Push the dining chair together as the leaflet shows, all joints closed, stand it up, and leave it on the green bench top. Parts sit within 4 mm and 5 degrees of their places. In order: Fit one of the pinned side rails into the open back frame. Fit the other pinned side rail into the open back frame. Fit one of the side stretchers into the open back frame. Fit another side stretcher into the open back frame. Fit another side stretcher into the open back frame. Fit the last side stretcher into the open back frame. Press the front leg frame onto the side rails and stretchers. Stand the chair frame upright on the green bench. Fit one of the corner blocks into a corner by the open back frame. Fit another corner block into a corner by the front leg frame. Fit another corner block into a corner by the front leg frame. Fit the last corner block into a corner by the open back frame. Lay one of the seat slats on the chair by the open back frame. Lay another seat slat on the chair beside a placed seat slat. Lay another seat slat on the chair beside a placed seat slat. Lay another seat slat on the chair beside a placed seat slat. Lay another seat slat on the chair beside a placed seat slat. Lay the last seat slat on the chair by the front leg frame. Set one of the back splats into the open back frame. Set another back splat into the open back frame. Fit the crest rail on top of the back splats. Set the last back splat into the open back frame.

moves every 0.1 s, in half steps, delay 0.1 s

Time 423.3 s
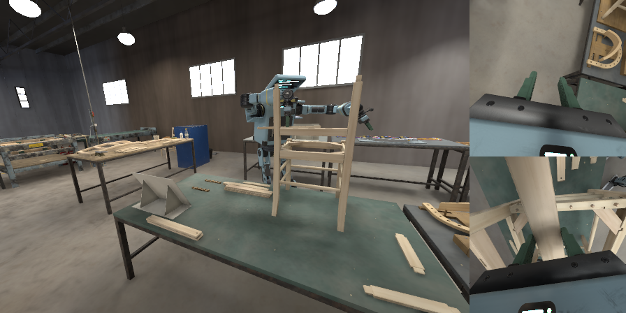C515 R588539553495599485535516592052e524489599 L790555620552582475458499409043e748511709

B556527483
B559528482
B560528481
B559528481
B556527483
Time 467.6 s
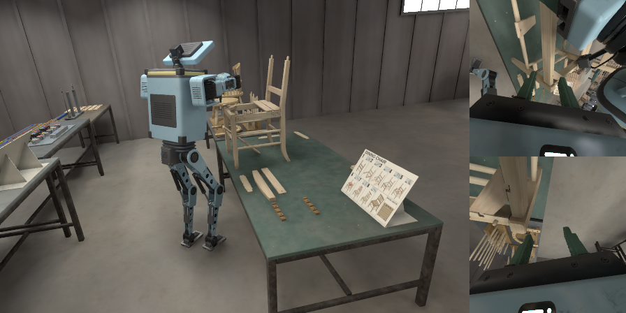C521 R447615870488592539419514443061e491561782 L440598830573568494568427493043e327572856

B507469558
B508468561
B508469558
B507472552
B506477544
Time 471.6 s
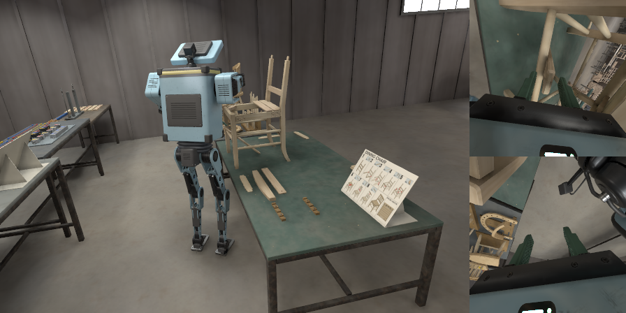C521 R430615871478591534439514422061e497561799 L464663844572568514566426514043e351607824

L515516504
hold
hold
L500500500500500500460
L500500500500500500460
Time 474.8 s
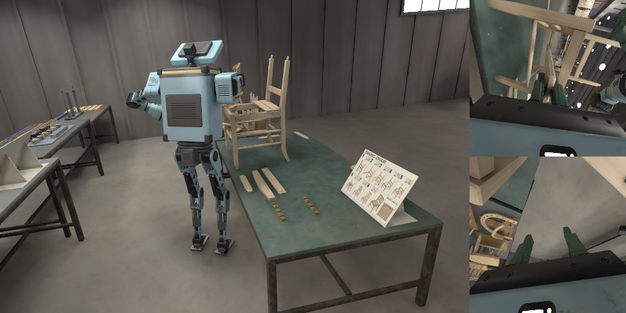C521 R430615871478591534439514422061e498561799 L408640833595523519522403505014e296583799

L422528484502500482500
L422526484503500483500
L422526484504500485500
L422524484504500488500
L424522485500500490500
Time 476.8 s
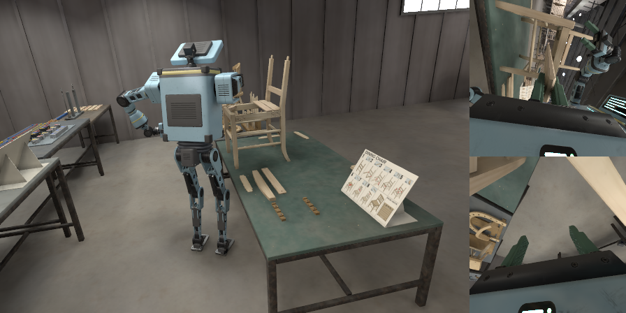C521 R422618858480595524455513411083e494562799 L366646817598501520501400500014e287575786

R467512428489470488500e482490503 L508464465
R469512429491468487500 L507466468499500496500
R472510429491468487500 L503478480
R475506430491468487500
R479504432491470487500 L500498500
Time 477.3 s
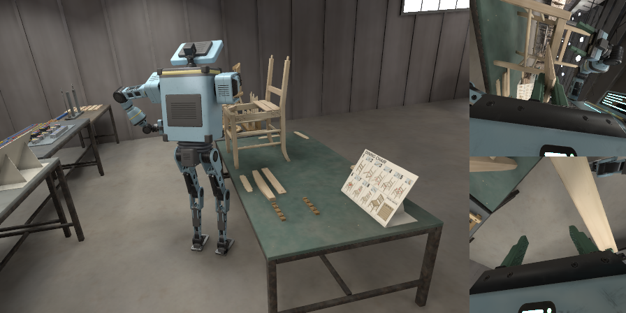C521 R414621839487599510484508402083e490561800 L368639810598501520500400501014e285569784

R483504434492470489500
R486502439493470490500
R489500442495472489500e486488500
R490500448495474489500e483486500
R492500454494478492500
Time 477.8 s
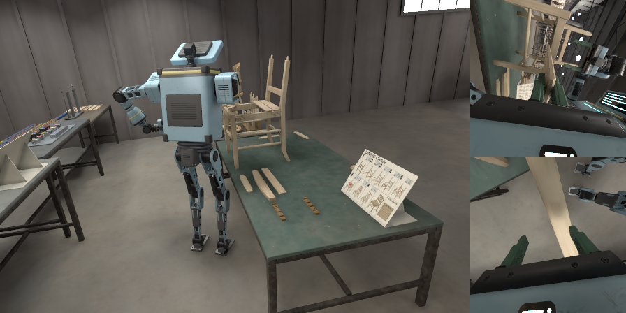C521 R410621823496600502512503401083e485559800 L368639810598501520500400501014e285569784

R496500473497486495500
hold
hold
R500500500
hold
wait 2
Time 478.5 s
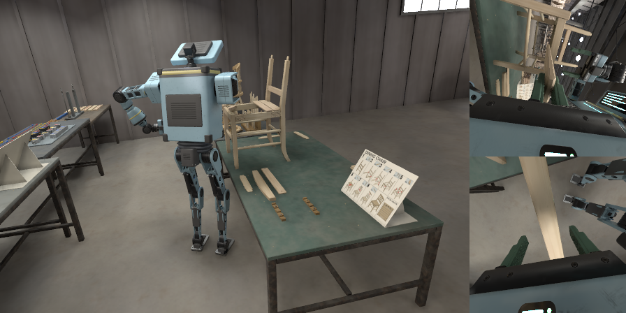C521 R409621818499600500520500402083e484558800 L368639810598500520500400501014e285569784

hold
L499498498
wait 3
R500522500
R499542498499500498500
R499552498
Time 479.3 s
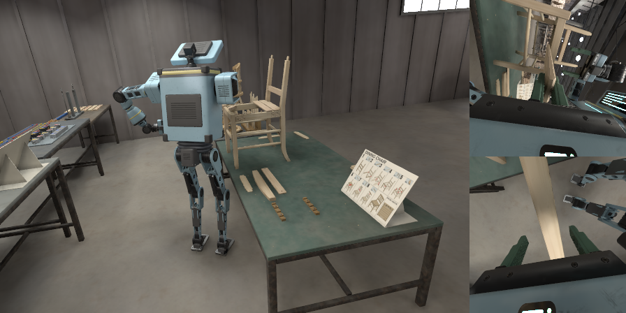C521 R409625818499600500520500402083e484561800 L368639810598500520500400501014e285569784

R500552500
R500550500
R500544500
R500538500
R500530500
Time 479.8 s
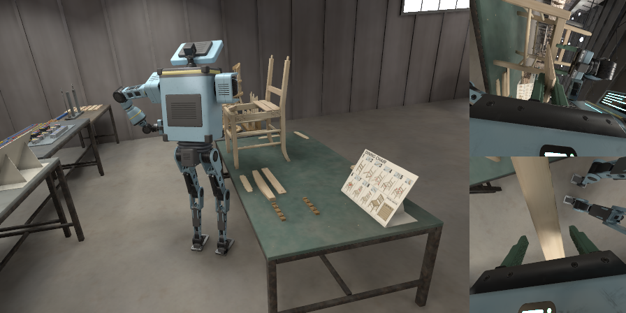C521 R409637818500600499520499402083e483568800 L368639810598500520500400501014e285569784

R500516500
hold
hold
R502500499500500500460
R502500499500500500460
R500500500500500500460
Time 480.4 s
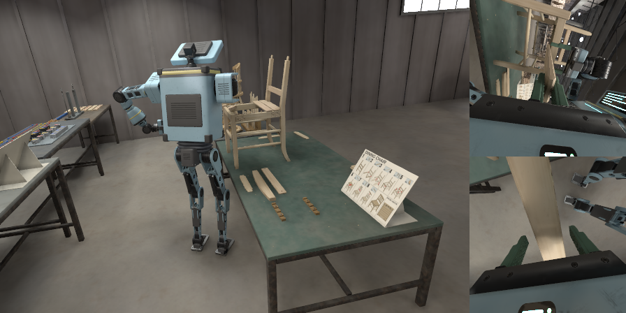C521 R409641818500600499520500402076e483570800 L368639810598500520500400501014e285569784

R500500500500500500460
R500500500498500501460e497494500
R500500500498500501490
R500498500500500500490
R499500498500500500490 L502498499502502496500
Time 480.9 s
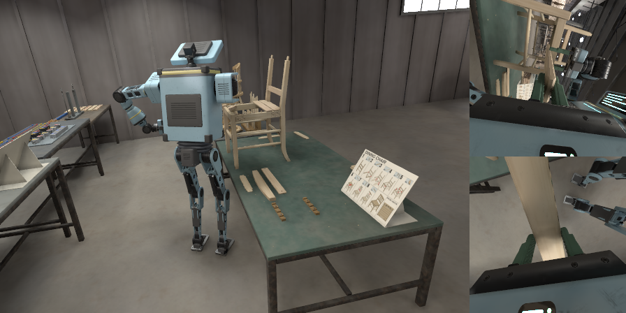C521 R409640818499600499520499402052e482569799 L368639810598501520500400501014e285569783

hold
hold
hold
hold
L502500499500500500530
hold
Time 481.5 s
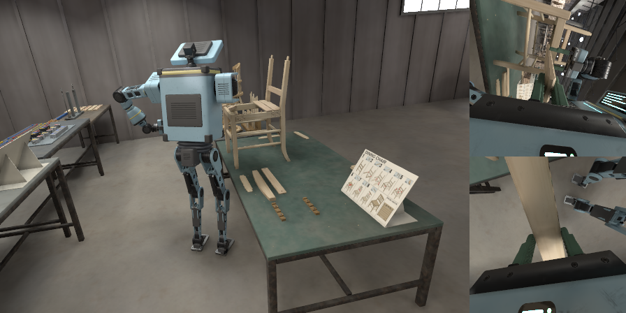C521 R409640818499600499520499402052e482569799 L368639810598501520501400501021e285569783

L500500500
L498500501502502499500
hold
hold
hold
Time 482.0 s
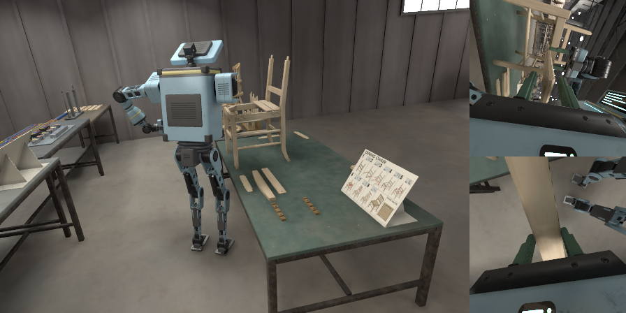C521 R409641818499600499520499402052e482569799 L368639810598500520500400500044e285569783

hold
L489500498
L470500492
L453500489
L445500487
L443500489
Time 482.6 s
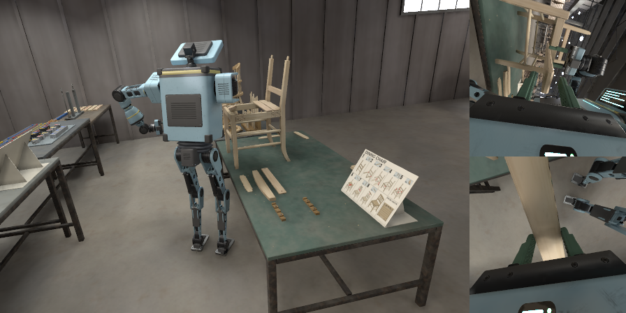C521 R409641818499600499520499402052e482569799 L359639808598500520500400500044e285566782

L446500489
L448500488
L451500490
L467500494
L485500496
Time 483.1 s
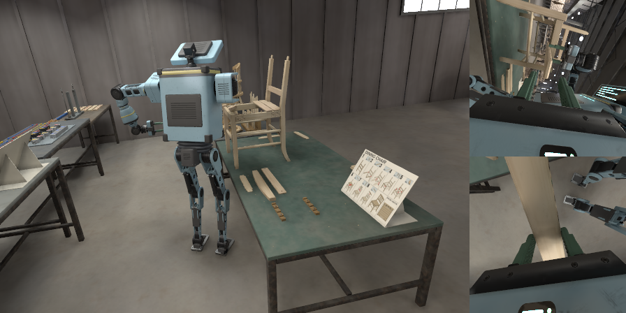C521 R409641818499600499520499402052e482569799 L346638805598500519500400500044e284563780

hold
hold
hold
R500466500
R500432503
R500410503
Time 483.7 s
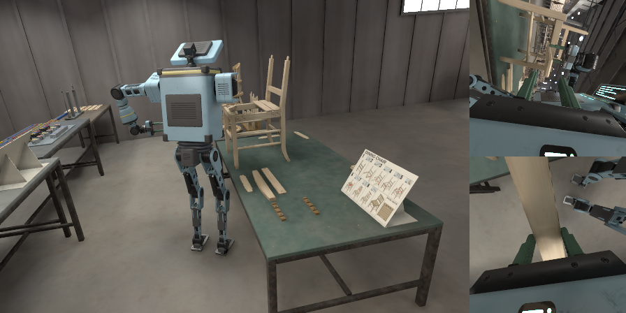C521 R409636818499600499520499402052e483565800 L346639805598500519500400500044e284563780

R503404500500502500500
R520402508500508500500e519444499
R539408517500512497500e532442497
R560414526502520496500e544446493
R574422529503524493500 L501500502
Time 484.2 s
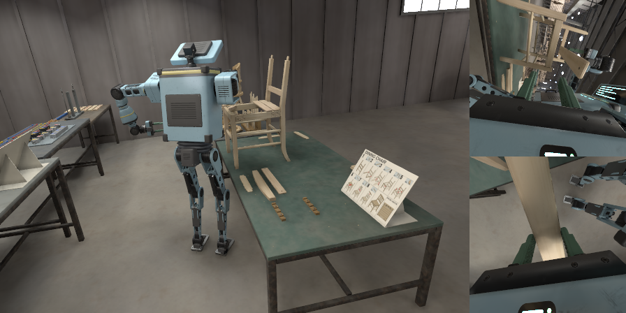C521 R414611821501600500514500401052e490551799 L346639805598500519500400500044e284563781

R581424531503526493500
R585428531504528495500
R590432527504530495500
R593436525504532495500
R595444521504534495500e561464472
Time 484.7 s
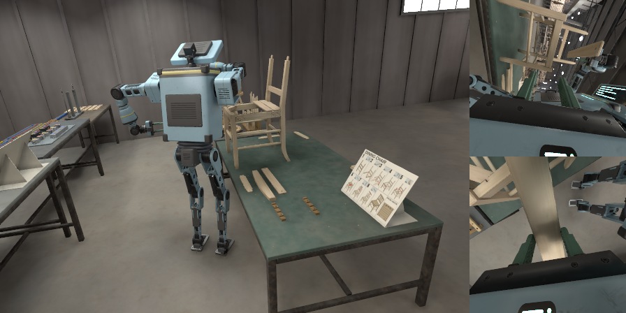C521 R437592828506600502487503401052e506541794 L346639805598500519500400500044e284563780

R600450520505536497500e566466468
R605460514505536497500e568476465
R607472510505538497500e570486463
R603482504508538497500e567490460
R602502499506538498500e570502461
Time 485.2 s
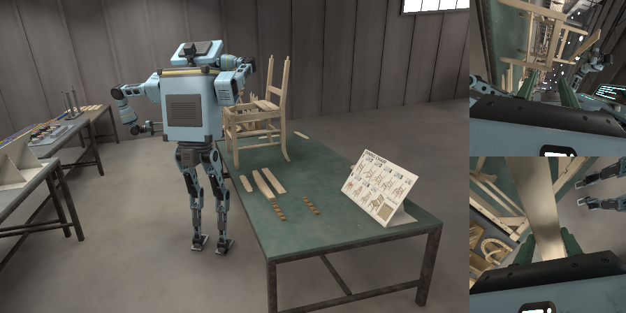C521 R465581832510599505455509411052e524535784 L346639805598500519500400500044e284563781

R597514493506538498500e569508456
R597530488506538498500e568518455
R591542483507538500500e566524451
R584556480507536503500e563532451
R574564477506532501500e556534454
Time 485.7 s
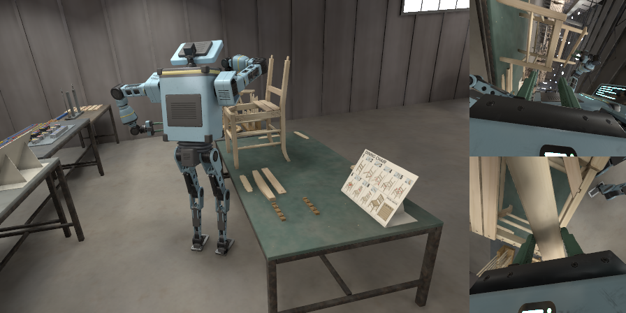C521 R491589829513599507427514434052e542541772 L346639805598500519500400500044e284563780

R563568478506528501500e547536459
R540570484504520502500e532536473
R521568492501510502500e518534487
R508540497
R502516499
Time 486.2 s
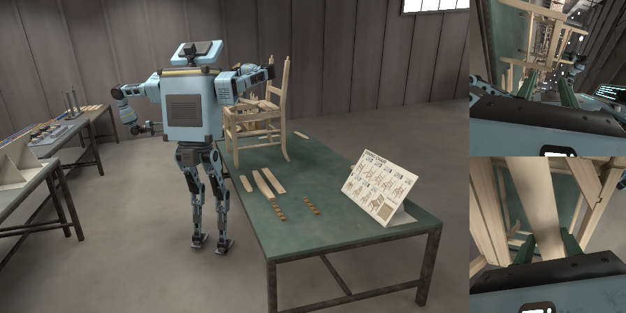C521 R503607825513599508415515449052e550549765 L346639805598500519500400500044e284563780

hold
hold
B501501499
B507504492
B518510480
B531517466
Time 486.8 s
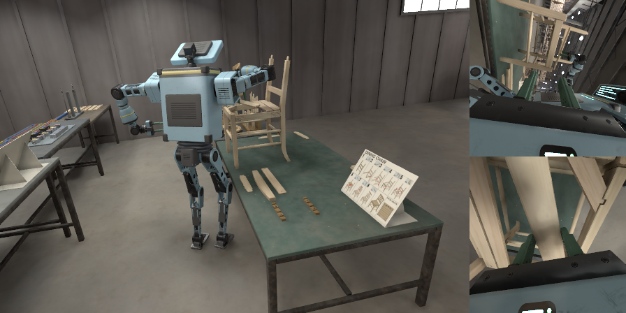C521 R504607825513599508415515450052e550549766 L347638808598500518500400500044e284563788

B542522454
B550526446
B554527441
B554527441
B550526445
